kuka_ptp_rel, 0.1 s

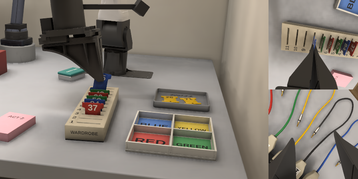R joints -31 -27 141 43 62 96, 319 -318 854, 53 23 -81, 76 -56 34, 75. L joints 9 0 119 58 99 -76, 334 325 811, 7 15 -99, 99 8 9, 1. Camera 949 472 984, -95 -13 -30, -15 99 4

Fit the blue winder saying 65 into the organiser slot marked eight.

L: PTP_REL {A1 0.04, A2 1.01, A3 -0.10, A4 -0.09, A5 0.06, A6 0.00}
L: GRIP(0.0)
